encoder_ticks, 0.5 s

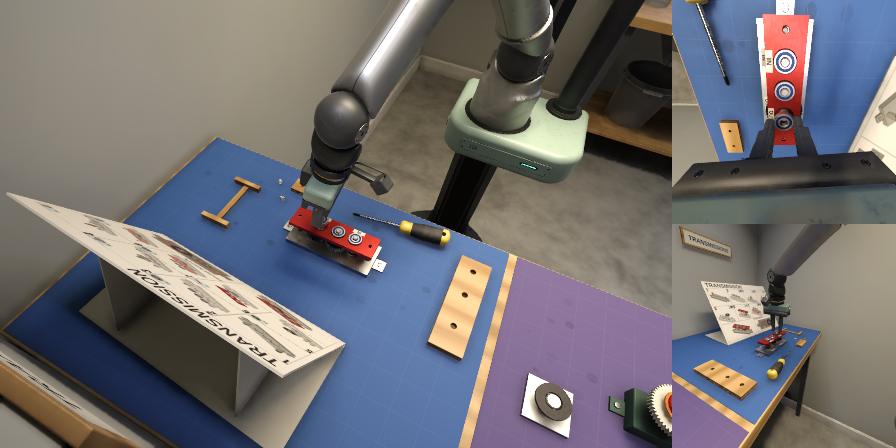R joints 27 38 9 90 -15 50 74, 576 -225 941, 1 -12 -99, 99 11 0, 24. Torso joints 523. Camera 977 -17 1496, -56 -25 -79, -45 89 5
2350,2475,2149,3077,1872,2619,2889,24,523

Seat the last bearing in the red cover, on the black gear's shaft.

2348,2489,2145,3077,1870,2606,2891,0,523
